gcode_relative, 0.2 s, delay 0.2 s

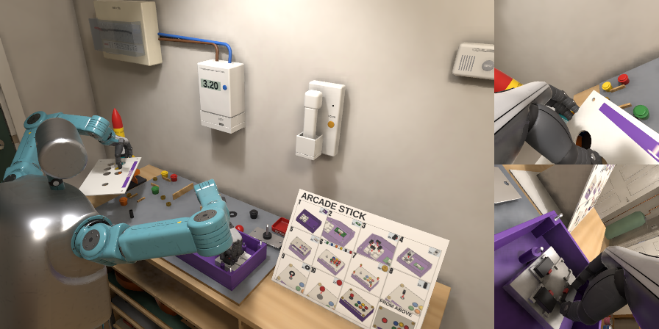R 409 -412 60, -24 0 -97, -2 -100 0, 13, tips 15 27 125, 15 67 126, 7 45 66. L 502 210 184, 3 2 -100, -88 -47 -4, 65, tips 16 -7 125, 21 -88 125, 4 -85 126. Base. Camera -236 -981 842, 71 53 -46, 60 -80 -1

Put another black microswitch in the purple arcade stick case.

T1 G91 G1 X0.0 Y0.0 Z0.0 A0.0 B0.0 C0.0 S19.1
T1 M100 (thumb) 0.0 -1.9 0.1
T1 M100 (index) 0.1 2.1 0.1
T2 G91 G1 X0.0 Y0.0 Z0.0 A0.0 B0.0 C0.0 S50.0
